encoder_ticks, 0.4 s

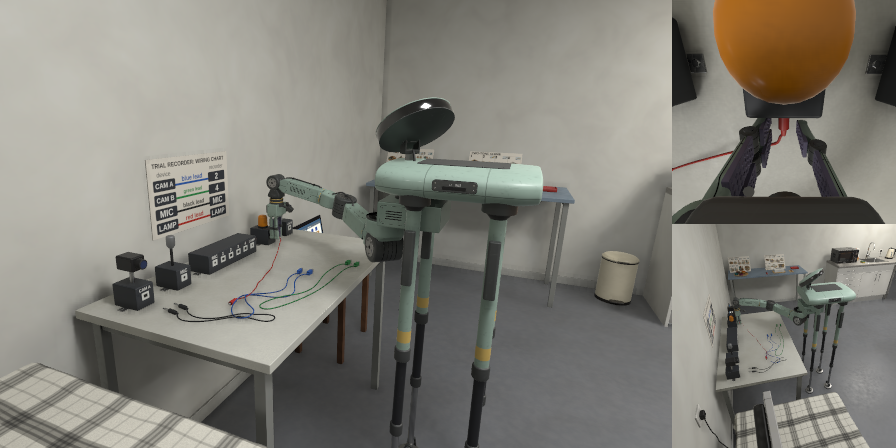R joints 50 100 -84 49 94 -101 -1, 833 -285 53, 0 0 -100, 1 -100 0, 32. Torso joints 544. Base. Camera -169 1341 598, 38 -89 -25, -92 -40 2
2617,3183,1094,2604,3113,898,2038,32,544,0,0,2048

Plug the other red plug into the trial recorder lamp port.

2661,3224,1106,2702,3161,874,2062,32,544,0,0,2048
